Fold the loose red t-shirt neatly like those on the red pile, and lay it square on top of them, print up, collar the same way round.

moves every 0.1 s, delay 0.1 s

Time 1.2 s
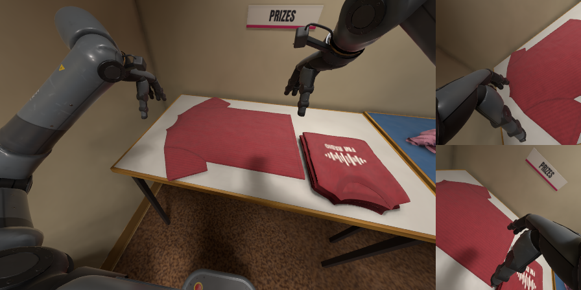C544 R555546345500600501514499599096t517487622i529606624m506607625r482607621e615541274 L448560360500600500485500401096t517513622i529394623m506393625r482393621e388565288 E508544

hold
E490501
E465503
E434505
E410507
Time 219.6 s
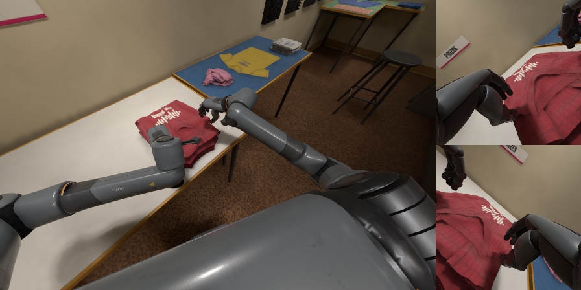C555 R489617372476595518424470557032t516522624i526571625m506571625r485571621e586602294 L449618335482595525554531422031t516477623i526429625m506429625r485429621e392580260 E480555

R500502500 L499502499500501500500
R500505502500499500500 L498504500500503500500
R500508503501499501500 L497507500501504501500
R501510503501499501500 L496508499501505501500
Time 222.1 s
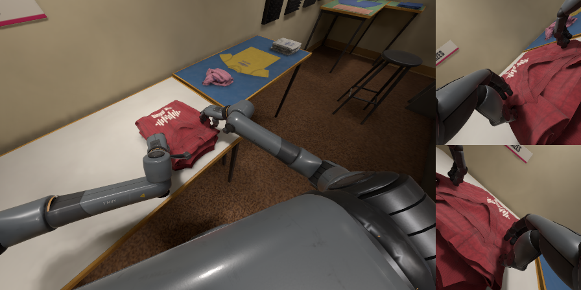C555 R488632377472594519422466553032t516522624i526571625m506571625r485571621e584604293 L444631337486594531539534415031t516477623i526429625m506429625r485429621e386578252 E480555

R495501504 L497501506
R496500503 L498500504
Rt501500500 L499500502
hold
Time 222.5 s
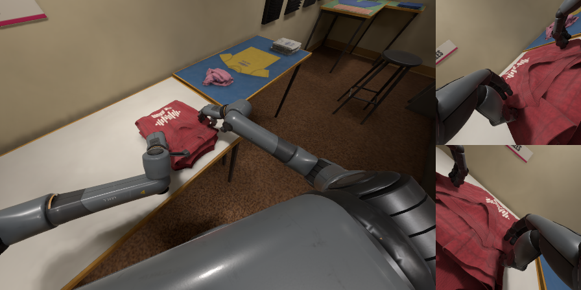C555 R486632378472594519422466553033t516522624i526571625m506571625r485571621e582604295 L443631339486594531539534415032t516477623i526429625m506429625r485429621e386578253 E480555

R500500500
hold
Rt500501500
Rm500500499
R500500500
Rt500503500i500496500m500496500r500498500 Lt500497500i500503500m500503500r500504500
Rt500506500i499493500m500495500r500496500 Lt500495500i499505500m500505500r501506500
Rm500495500r500496500 Li499505500m500505500r501506500
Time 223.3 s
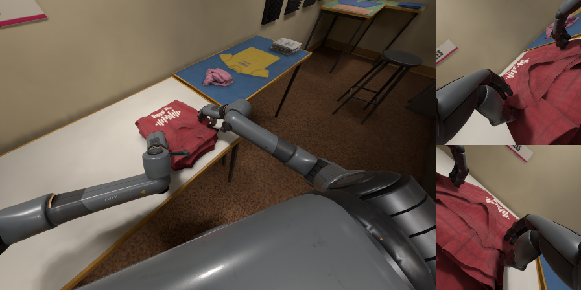C555 R486632378472594519422466553029t517524624i526569625m506569625r485570621e582604295 L442631340486594531539534415029t517476623i526431625m506431625r485431621e386578253 E480555

Rt500505500i499493500m500495500r500496500 Lt500496500i499506500m500505500r501506500
Rt500505500i499493500m500495500r500496500 Lt500496500i499506500m500505500r501506500
Rt500505500i499493499m500495500r500496500 Li499506500m500505500r501506500
Rt500505500i499492499m500495500r500496500 Lt500496500i499506500m500505500r501506499
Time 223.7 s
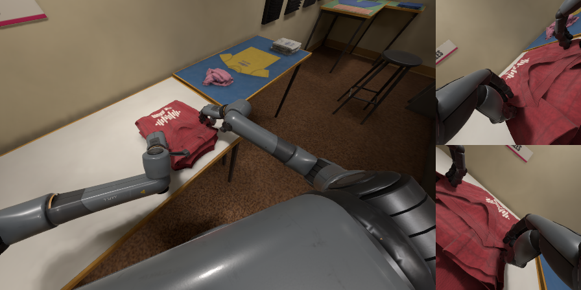C555 R486632379472594519422466553015t517530624i525560625m506563625r486565621e582604295 L442631340486594531539534415016t517471623i525438625m506437625r486439621e386578253 E480555

Rt500505500i499493500m500495500r500496500 Lt500496500i499506500m500505500r501506499
Rt500505500m500495500r500496500 Lt500496500i499506500m500506500r501506500
Rt500506499i499494499m500494499r500496500 Lt500496500i499507500m500506500
Rt500506500i499494499m500494500r500496500 Lt500495500i499507499m500506500r500505500
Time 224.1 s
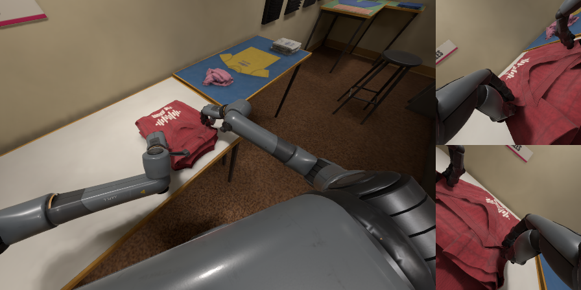C555 R486632379472594519422466553005t517535624i524554626m506558625r486560621e582604295 L442631340486594531539534415007t517467624i524444625m506443625r487445621e386578253 E480555

Rt500506500m500494500r500496500 Lt500495500i499507498m500506499r501506500
Rt500502499m500494499r500496500 Lt500495500m500506500
Rt500504499i500497499r500495500 Lt500497499m500501499
Rt501518494i499489496m500494497r501492500 Lt502483495i499509497m500504498
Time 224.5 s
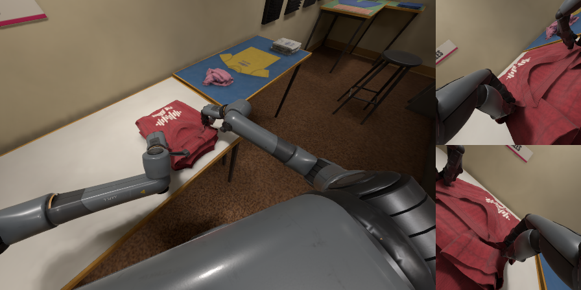C555 R486632379472594519422466553001t517536625i524553626m506553626r487556621e582604295 L442631340486594531539534415000t516465624i524451624m506449625r487452621e386578253 E480555

Rt503531488i499483493m500492495 Lt504471488i499515493m500508495
Rt505539481i498477489m500489493 Lt506463483i498520490m500510495
R500499500 L500499500
hold
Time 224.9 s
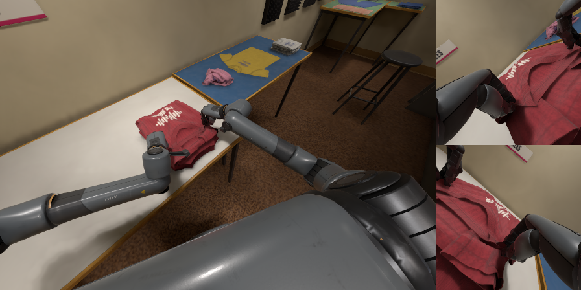C555 R486632379472594519422466553000t517537625i524553626m506554626r487548621e582604295 L443631340486594531539534415000t516463624i524450625m506450625r487453621e386578253 E480555

hold
R500499501 Lt505466483m500511494
R499498501 L499499500
hold
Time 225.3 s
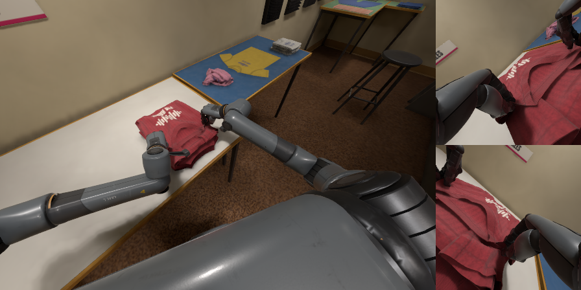C555 R486632379472594519422466553000t517537625i524553626m506554626r487548621e582604295 L442631340486594531539534415000t516462624i524450625m506449625r487453621e386578253 E480555

hold
R500499500
R500498500 L500499500
hold
R499499500
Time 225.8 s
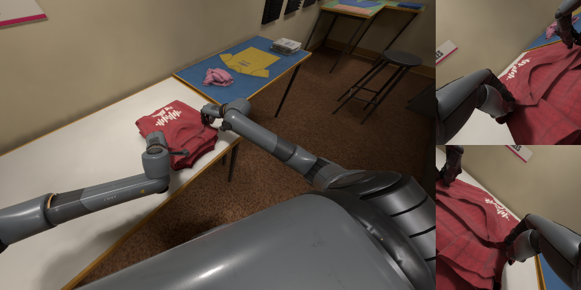C555 R485631379472594519422466553000t517537625i524553626m506554626r487548621e582604296 L442631340486594531539534415000t516462624i524450625m506449625r487453621e386578253 E480555

hold
R500500500
hold
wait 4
R500497500 L500497500
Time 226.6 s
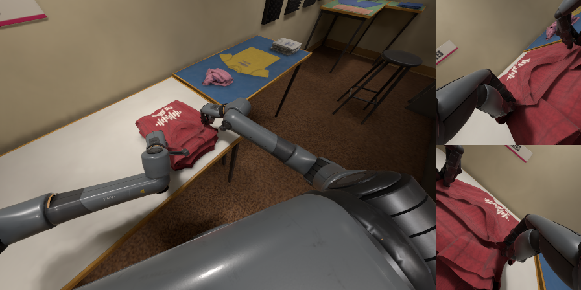C555 R485631379472594519422466553000t517537625i524553626m506554626r487548621e581604296 L442630340486594531539534415000t516462624i524450625m506449625r487453621e386578253 E480555

R500494500 L501494499
R501492499 L501492499
R501490499 L501491499
R501489499 L500490499
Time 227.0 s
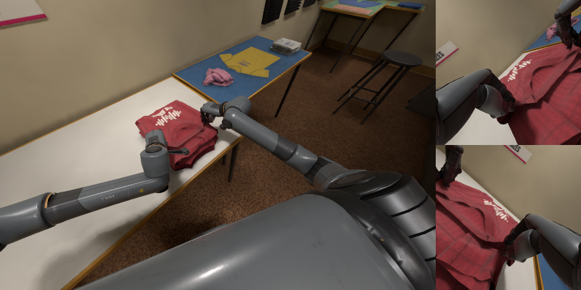C555 R485628379472594519422466553000t517537625i524553626m506554626r487548621e582603296 L443627339486594531539534415000t516462624i524450625m506449625r487453621e386577253 E480555

R501490500 L501490499
R501492500 L501491500
R501493499 L500493500e499495502
L500496500e499496502
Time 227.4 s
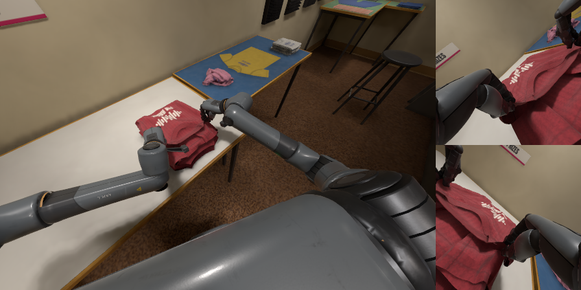C555 R486625379472594519422466553000t517537625i524553626m506554626r487548621e583603297 L443624339486594531539534415000t516462624i524450625m506449625r487453621e385576253 E480555

Le500499501
R500500500
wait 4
R501502498 L502499498
R503504497 L503497497
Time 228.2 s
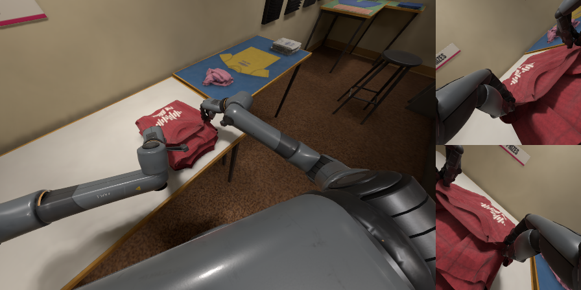C555 R486624378472594519422466553000t517537625i524553626m506554626r487548621e583602297 L443623339486594531539534415000t516462624i524450625m506449625r487453621e385575253 E480555

R504504496 L503496496
R504504496 L504496496
R504504496 L504497496
R503504497 L503497497
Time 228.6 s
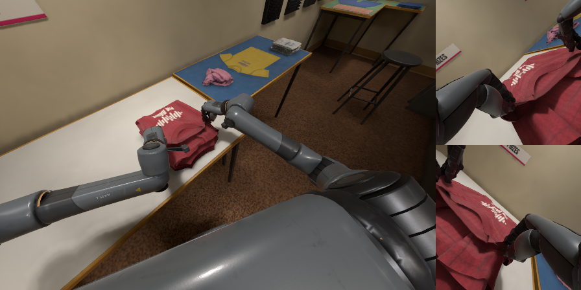C555 R487626377472594519422466553000t517537625i524553626m506554626r487548621e585603295 L444622338486594531539534415000t516462624i524450625m506449625r487453621e385575253 E480555

R502502498
hold
hold
hold
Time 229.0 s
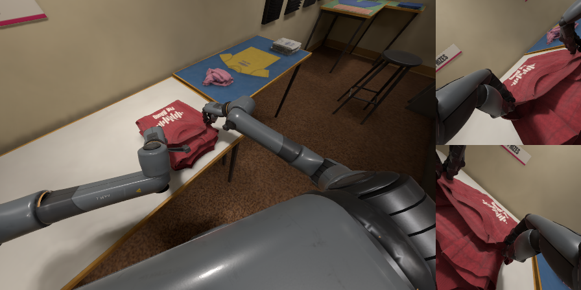C555 R488627376472594519422466553000t517537625i524553626m506554626r487548621e585603294 L445621337486594531539534415000t516462624i524450625m506449625r487453621e385575253 E480555

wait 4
R500500500t504534484i498480491m500490494r500502500
Rt502516493i500497498m500499497r499508501
Rt500496498i501509499m500510499r498520502
Rt500488499i501513499m500512499r499515501
Rt500484500i502517499m500513500r499508499
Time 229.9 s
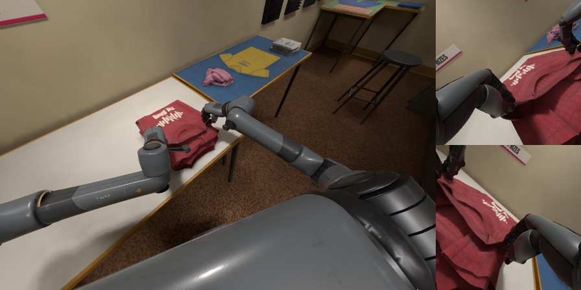C555 R488627376472594519422466553004t517538623i524557625m506560624r486561622e585603294 L445621337486594531539534415000t516462624i524450625m506449625r487453621e385575253 E480555

Rt500489501i501509500m500507501r500505499
Rt500496501i500503500m500502501
hold
R499500501t500501500i500499500m500499500
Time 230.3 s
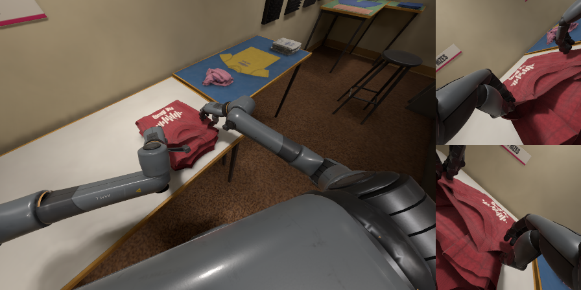C555 R488627376472594519422466553028t517524624i526569625m506569625r486568621e585603294 L445621337486594531539534415000t516462624i524450625m506449625r487453621e385575253 E480555

hold
R498500501
R498500501
R498499501
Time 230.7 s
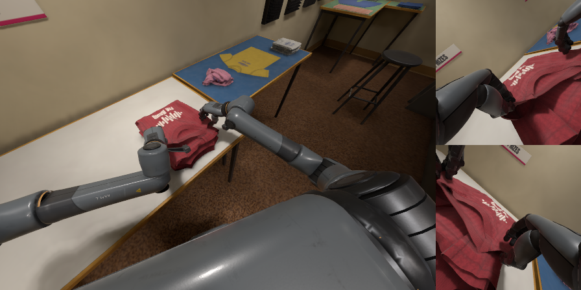C555 R487627377472594519422466553027t517525624i525568625m506568625r486568621e584603295 L445621337486594531539534415000t516462624i524450625m506449625r487453621e385575253 E480555

R499500501
R499500501
hold
hold
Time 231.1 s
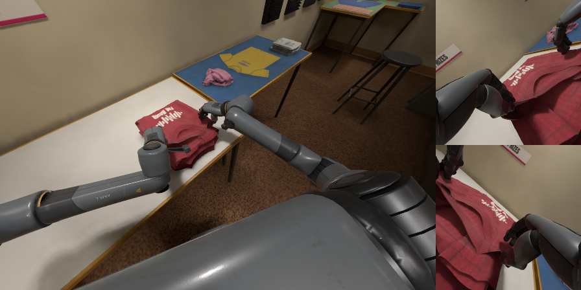C555 R487627377472594519422466553027t517525624i525568625m506568625r486568621e584603295 L445621337486594531539534415000t516462624i524450625m506449625r487453621e385575253 E480555

R500500500
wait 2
R500499500501500502500
R500498500502500503500
R500498500503500504500
R500497501504500505500
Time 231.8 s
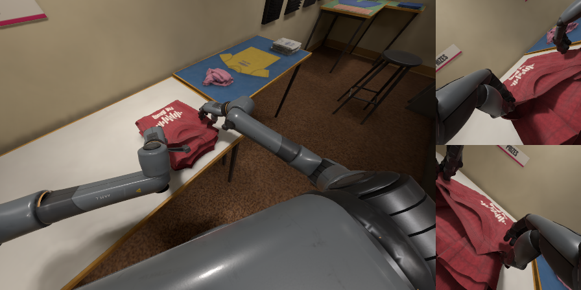C555 R487626377468592521424462552027t517525624i525568625m506568625r486568621e584604294 L445621337486594531539534415000t516462624i524450625m506449625r487453621e385575253 E480555

R499497501504499506500
R499497500503500505500
R500498500503500504500
R500498500503500504500
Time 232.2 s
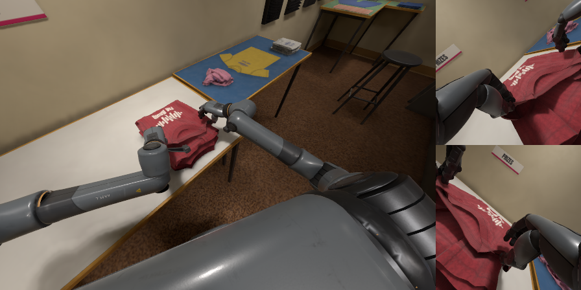C555 R486625378461588526427453549027t517525624i525568625m506568625r486568621e585605291 L445621337486594531539534415000t516462624i524450625m506449625r487453621e385575253 E480555

hold
hold
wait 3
Rt500503500i500497500m500496500r500496500
Rt500505500i500495500m500494500r501494500
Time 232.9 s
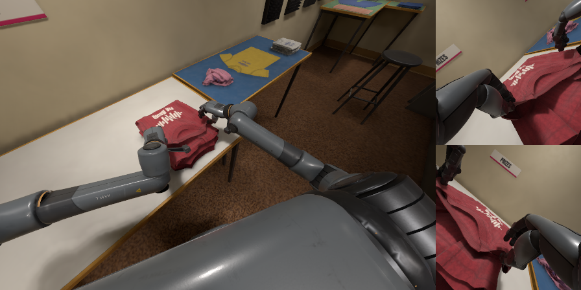C555 R486625378460587527428451549027t517525624i525568625m506568625r486568621e585605290 L445621337486594531539534415000t516462624i524450625m506449625r487453621e385575253 E480555

Rt500505500m500494500r501494500
Rt500505500i500495500m500494500r501494500
Rt500504500i500495500m500494500r501494500
Rt500504500i500495500m500494500r501494499
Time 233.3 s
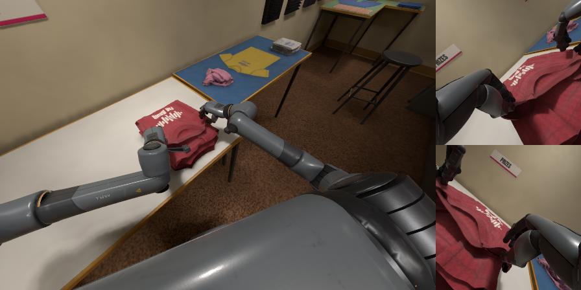C555 R486625378460587527428451549015t517531624i525563625m506561625r486561621e585605290 L445621337486594531539534415000t516462624i524450625m506449625r487453621e385575253 E480555

Rt500505500i500495500m500494499r501494499
Rt500505500i500495500m500494499r501494500
Rt500505500i499495500m500494500
Rt500505500i499494500m500495500r500495500
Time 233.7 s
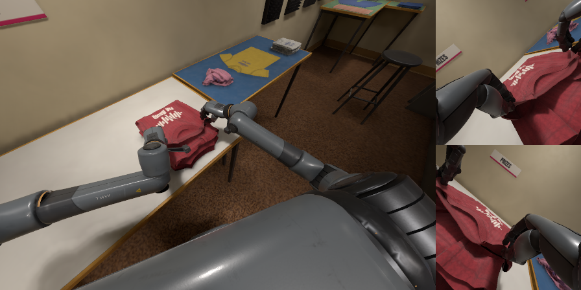C555 R486625378460587527428451549003t517536624i524557625m506554624r487554621e585605290 L445621337486594531539534415000t516462624i524450625m506449625r487453621e385575253 E480555

Rt500505500i499494500m500495500r500495500
R501501499t500506500i499494499
Rt500507499i500494498
R501500499t501517494i499490496m500494497
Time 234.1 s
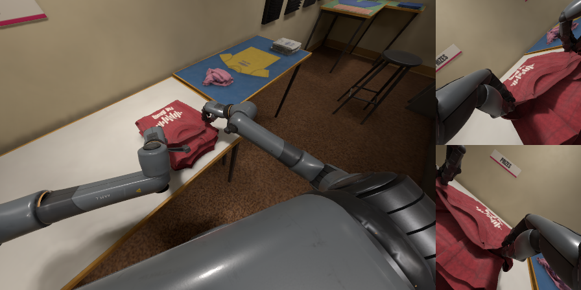C555 R486625378460587527428451549000t517537625i524553626m506550626r487548621e585605290 L445621337486594531539534415000t516462624i524450625m506449625r487453621e385575253 E480555

R501500499t503529487i499483492m500490494
R502501499t505538480i498477489m500487492
R502501499t506537481
R501501499m500487493
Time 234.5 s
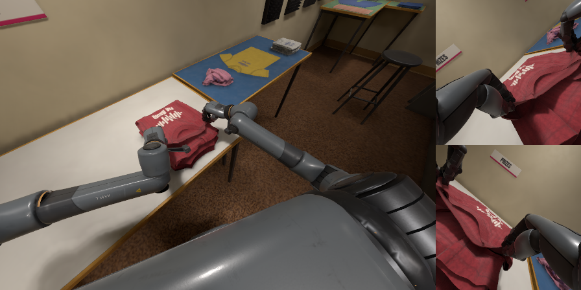C555 R487625378460587527428451549000t516540624i524551625m506550626r487548621e586605290 L445621337486594531539534415000t516462624i524450625m506449625r487453621e385575253 E480555

R501501499t506536482
hold
R501500499
hold
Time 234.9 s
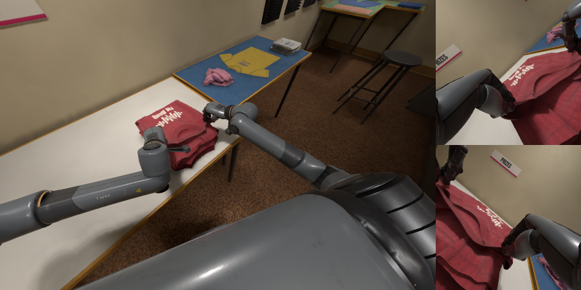C555 R487626377460587527428451549000t516540624i524551625m506550626r487548621e586605289 L445621337486594531539534415000t516462624i524450625m506449625r487453621e385575253 E480555

hold
hold
R500498500499500499500 L501499499
R501495499499500498500 L501498499
R501492499498500498500 L501496500
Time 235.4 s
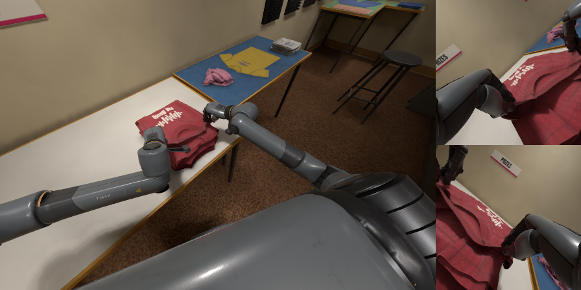C555 R487625377460588527427452549000t516540624i524551625m506550626r487548621e587605290 L445621337486594531539534415000t516462624i524450625m506449625r487453621e385575253 E480555

R501490499498500497500 L500495500
R501490499498500497500 L500496499
R502490498498500497500 L500496499
R502492498498500497500 L501496499
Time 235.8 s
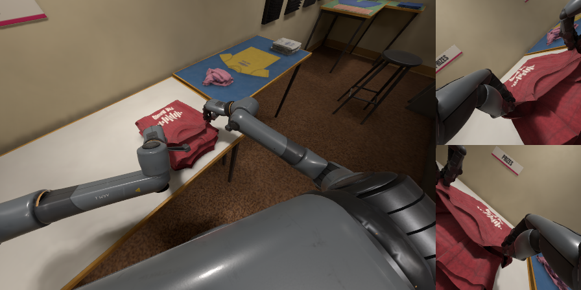C555 R488621376464590524425457550000t516540624i524551625m506550626r487548621e587603292 L445619337486594531539534415000t516462624i524450625m506449625r487453621e385575253 E480555

R501493499 L501497499
L500498500
L500499500
hold
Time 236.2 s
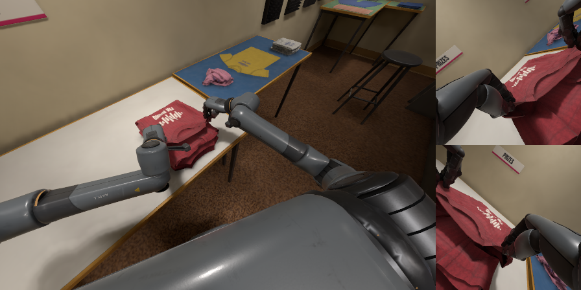C555 R489619376466591523424459551000t516540624i524551625m506551626r487548621e587602293 L445618337486594531539534415000t516462624i524450625m506449625r487453621e385575254 E480555

hold
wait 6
R501498500499501499500 L500498499500499500500
R501496499 L501496499
R501493499 L502494498
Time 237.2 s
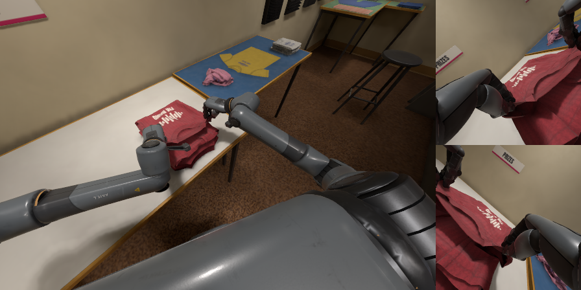C555 R489619376467592522424460552000t516540624i524551625m506551626r487548621e587602293 L445618337485594531540534415000t516462624i524450625m506449625r487453621e385575254 E480555

R501492498500500499500 L502492497e499495502
R502492497499501498500 L503491497500499500500e500495504
R503492497 L504492496
R503493497499501499500 L505494495500499500500
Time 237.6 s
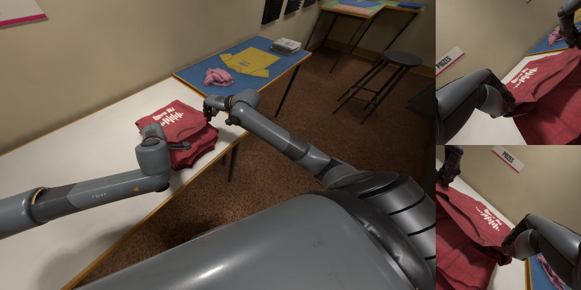C555 R489615375469592522424462553000t516540624i524551625m506551626r487548621e588601294 L447615336485594531541534415000t516462624i524450625m506449625r487453621e385573255 E480555

R504495496499501498500 L505496495500498500500
R504496495 L505497495
R505497495499501499500 L505497494500499500500
R505497494499501499500 L506497494500499500500
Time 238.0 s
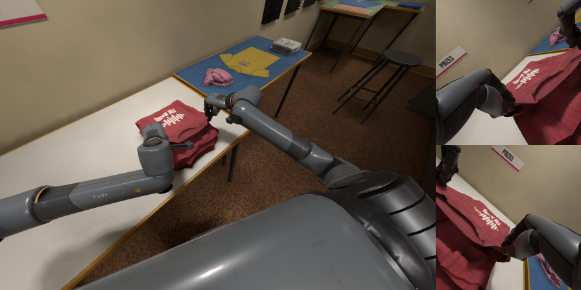C555 R491613373471593521424464554000t516540624i524551625m506551626r487548621e590600294 L449613333485594531542534416000t516462624i524450625m506449625r487453621e386575256 E480555

R506497493 L507498493500499500500
R506499493499500499500 L507499493500499500500
R506499494 L507499494500499500500
R505499495500501499500 L506499495
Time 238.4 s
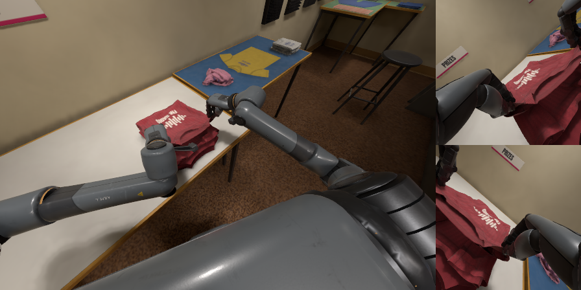C555 R494613370472594520424466555000t516540624i524551625m506551626r487548621e592599292 L451612331484594531543534417000t516462624i524450625m506449625r487453621e388576257 E480555

R503500497 L504500496500499500500
R501500498
hold
hold
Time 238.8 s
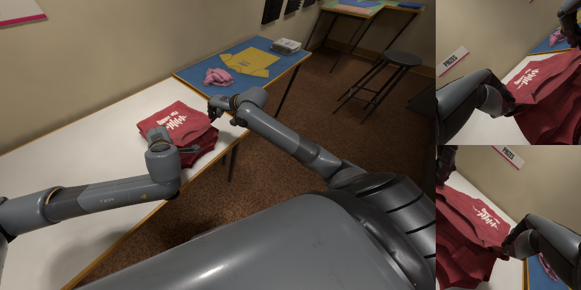C555 R495612369473594520424466556000t516541624i524551625m506551626r487548621e593600291 L453612329484594530544534417000t516462624i524450625m506449625r487453621e389577258 E480555

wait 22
R501500499 L502501499
R502502498 L503502498
R504504496 L504504496
R505505495 L504506495
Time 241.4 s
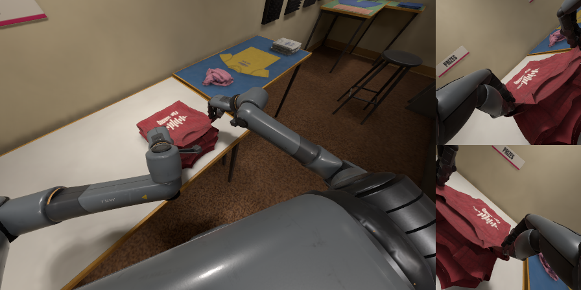C555 R495613369473594520424466556000t516541624i524551625m506551626r487548621e593600290 L454613329484594530544534417000t516462624i524450625m506449625r487453621e389578258 E480555

R505507494500501500500 L505508495
R505509494 L505509495e503502502
R504510495 L505509495
R503510496 L504510496
